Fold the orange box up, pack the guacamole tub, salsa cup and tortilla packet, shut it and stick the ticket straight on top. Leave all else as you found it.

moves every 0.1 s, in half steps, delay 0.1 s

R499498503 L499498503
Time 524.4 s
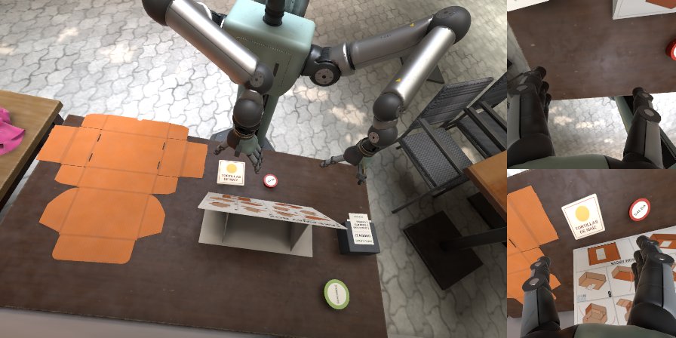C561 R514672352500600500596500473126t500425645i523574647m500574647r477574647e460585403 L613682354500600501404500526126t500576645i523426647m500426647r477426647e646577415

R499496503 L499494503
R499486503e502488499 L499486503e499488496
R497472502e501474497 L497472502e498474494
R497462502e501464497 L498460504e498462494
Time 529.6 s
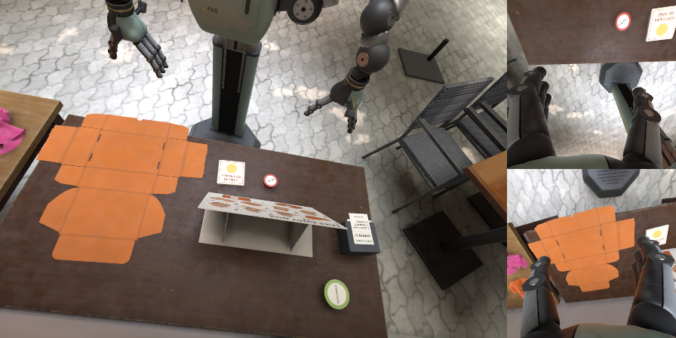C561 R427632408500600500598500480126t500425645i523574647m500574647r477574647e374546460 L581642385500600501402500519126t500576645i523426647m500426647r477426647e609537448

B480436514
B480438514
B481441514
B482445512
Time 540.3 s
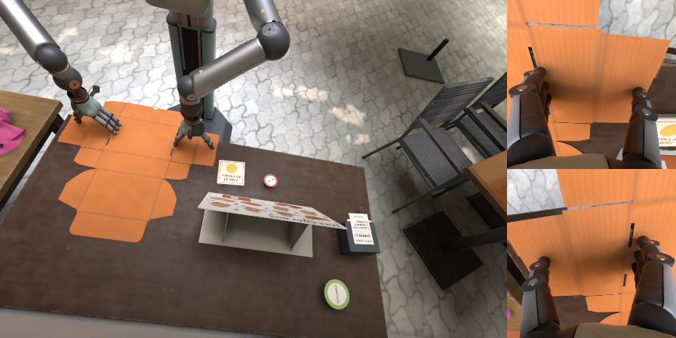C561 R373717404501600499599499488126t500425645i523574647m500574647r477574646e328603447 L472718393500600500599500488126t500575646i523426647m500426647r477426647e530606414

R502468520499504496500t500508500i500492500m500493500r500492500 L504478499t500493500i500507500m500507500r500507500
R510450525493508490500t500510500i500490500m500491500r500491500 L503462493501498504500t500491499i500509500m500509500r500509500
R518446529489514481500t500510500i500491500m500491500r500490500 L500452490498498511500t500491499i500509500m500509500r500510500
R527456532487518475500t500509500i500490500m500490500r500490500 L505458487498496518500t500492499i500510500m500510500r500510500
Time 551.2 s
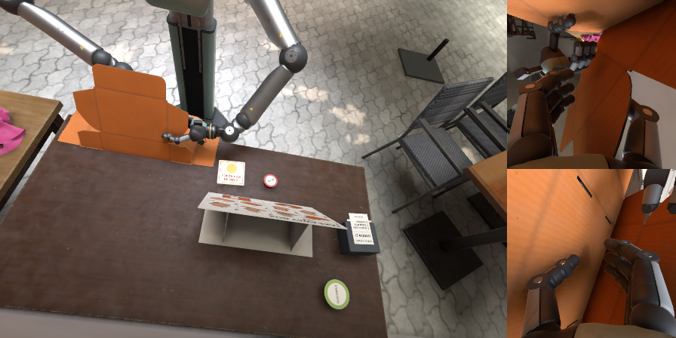C561 R426712399543562434533422448038t500472644i523527647m500527646r477527647e325635462 L449696394400509502497493400052t500535645i523465647m500466647r477466647e556629434

L507512524491506487500
Rt500472502
L497496492503498505500t500498500
L492486471513494515500t500498500
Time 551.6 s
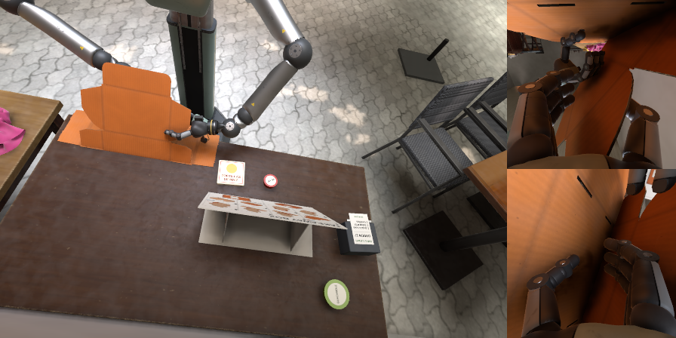C561 R426712399543562434533422448037t500472644i523527647m500527646r477527647e325635462 L450697396401513503495490401052t500535645i523465647m500466647r477466647e557627433

L491478452524494520500t500499500
L490474439534494525500
L491478434544492525500
L491484431550490524500t500501500
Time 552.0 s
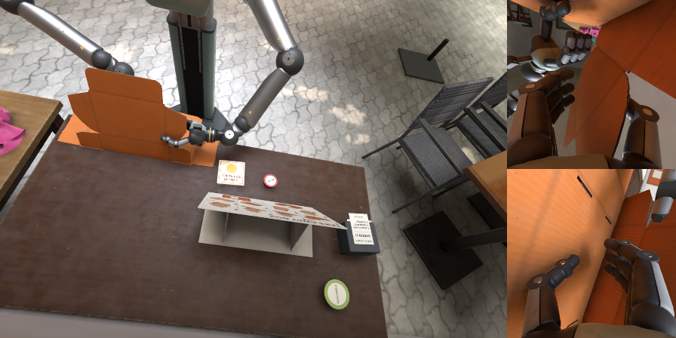C561 R426712399543562434533422447037t500472644i523527647m500527646r477527647e325635462 L448692384400496499500514401051t500534645i523465647m500466647r477466647e551639435

L492490428552488522500
Rt500473502 L491500431552486520500
R499518506 L491506434553484514500t500501500
R499502506 L491510438552486505500
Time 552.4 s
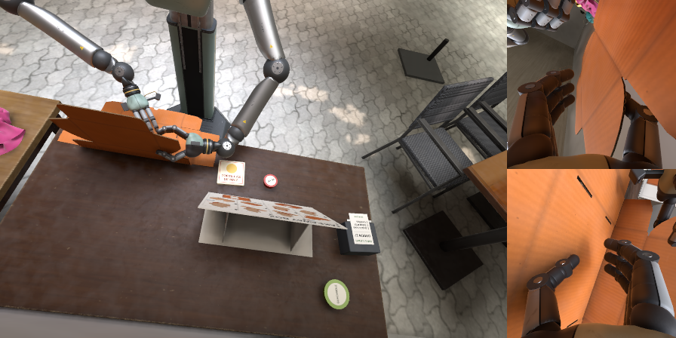C561 R426712399543562434533422447038t500472644i523527647m500527646r477527647e325634462 L445691369402485486505552415052t500535645i523465647m500466647r477466647e543650438

R499486506 L505512448548488499500
R497472507t500477501 L528512456541490496500
R493468517500500500500t500478499i500505500m500505500r500505500 L553508468531494496500
R486472532503502498500t500483497i500508500m500508500r500508500e480480516 L575504478518496498500
